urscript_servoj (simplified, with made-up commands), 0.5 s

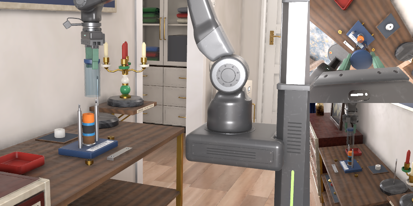R joints -9 29 79 0 71 -41, 581 18 316, 0 1 -100, 77 -64 0, 57. Torso joints 438. Base. Camera -297 1435 476, 40 -90 -18, -91 -41 0
servoj([-0.1643, 0.5136, 1.3749, 0.0024, 1.2321, -0.7079])
rq_move(123)
set_torso([0.438])
set_base([0.000, 0.000, 0.0000])

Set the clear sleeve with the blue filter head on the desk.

servoj([0.0103, 0.4791, 1.5362, 0.0049, 1.1092, -0.8827])
rq_move(136)
set_base([0.000, 0.000, 0.0001])
